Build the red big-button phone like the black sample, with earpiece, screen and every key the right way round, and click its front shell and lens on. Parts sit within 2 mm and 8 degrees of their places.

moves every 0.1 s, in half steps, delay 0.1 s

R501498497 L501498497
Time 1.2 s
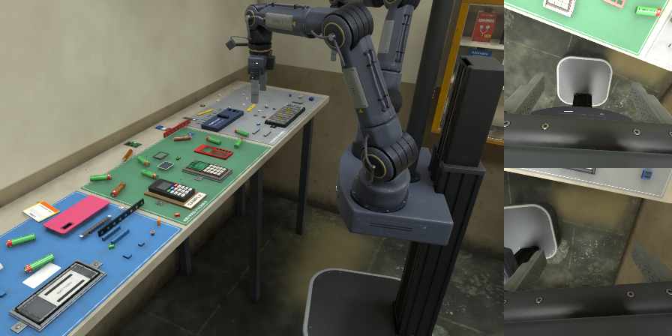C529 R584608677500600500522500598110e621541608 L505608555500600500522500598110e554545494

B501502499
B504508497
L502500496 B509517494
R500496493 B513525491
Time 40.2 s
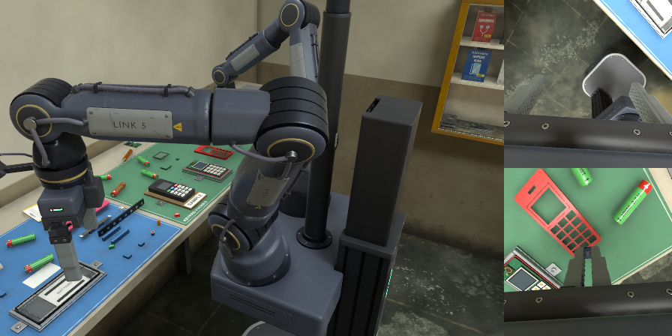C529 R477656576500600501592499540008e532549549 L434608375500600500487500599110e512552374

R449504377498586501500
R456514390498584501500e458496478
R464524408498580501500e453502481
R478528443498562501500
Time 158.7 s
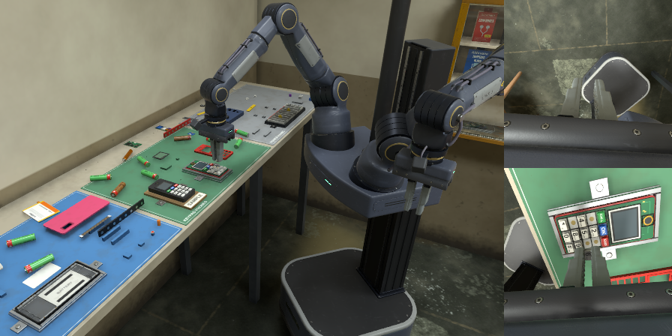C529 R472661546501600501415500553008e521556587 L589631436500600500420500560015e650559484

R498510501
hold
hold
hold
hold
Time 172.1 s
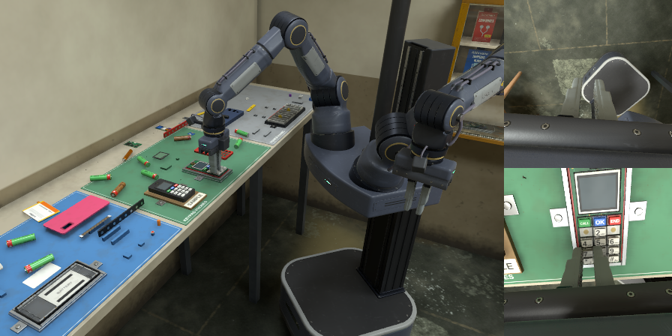C529 R471665538500600500546500589013e527561568 L589631437500600500420500560015e650559484

R499500503500500500507
hold
R502498503
R502496503
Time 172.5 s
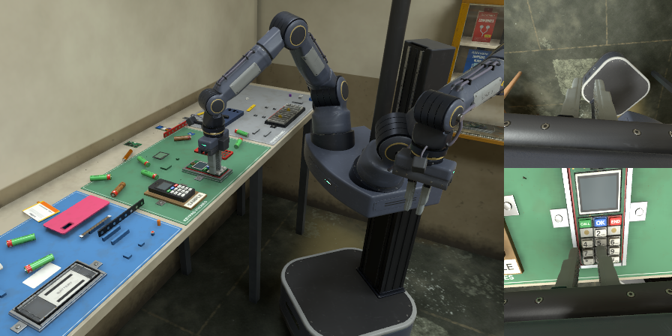C529 R471665538500600500546500589023e527561568 L589631437500600500420500560015e650559484

R502480506
R501464516
R501458555499504503500
R502464595501508504500
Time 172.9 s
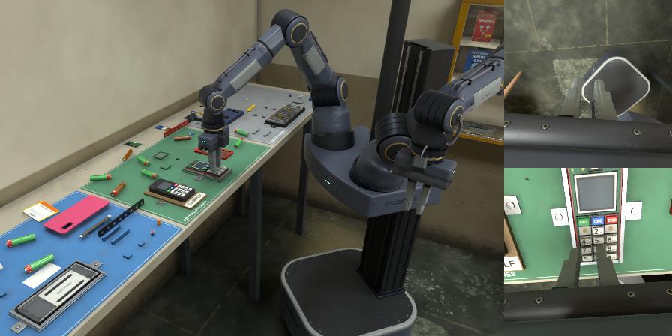C529 R471661539500600500546500589020e528559570 L589631437500600500420500560015e650559484

R505476620502512503500
R506488632503516505500
R504496636505516507500
R504500633505516507500
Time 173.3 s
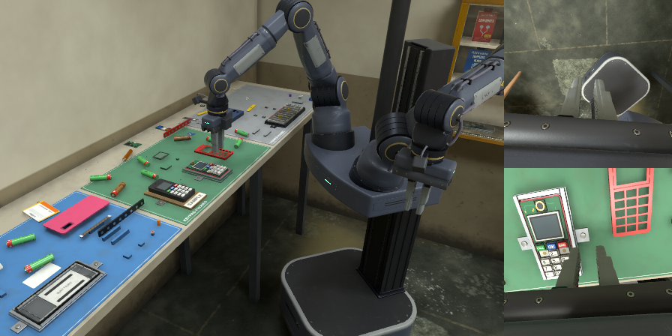C529 R471656562497600502553500585020e532550583 L589631437500600500420500560015e650559484

R505500638506516505500
R505498635506516505500
R505498635506516505500
R504500633506516505500
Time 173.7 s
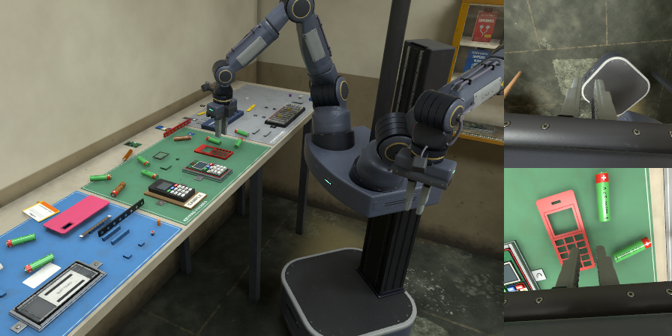C529 R472656591493600506562500578020e535546595 L589631437500600500420500560015e650559484

R504500633506516505500
R505500635506516505500
R504498633506516505500
R502498634506516505500e495504535
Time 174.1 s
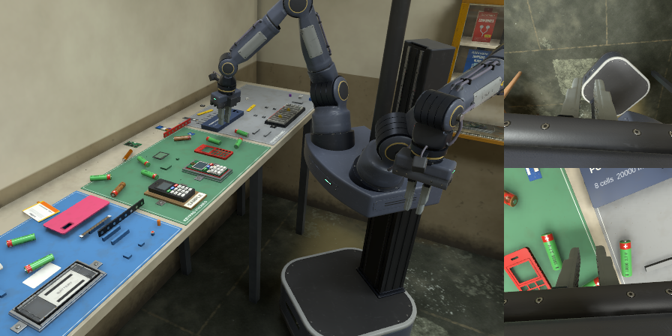C529 R473656619490599511571500570020e536544606 L589631437500600500420500560015e650559484

R503500631506516505500
R505500630506516505500
R504498633507516507500
R504498636509516506500
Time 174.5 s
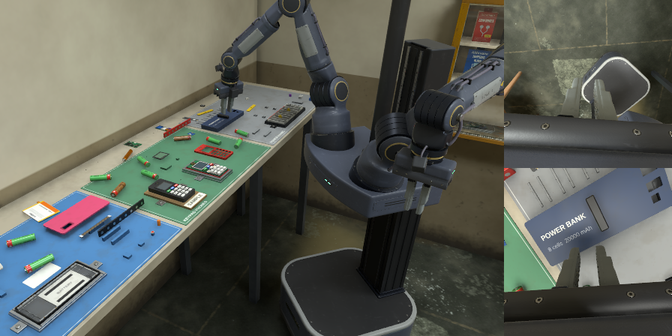C529 R474656647487598516579500561020e534546615 L589631437500600500420500560015e650559484

R504500633508516504500
R505500630507516503500
R504500633508516504500
R504498633508516504500
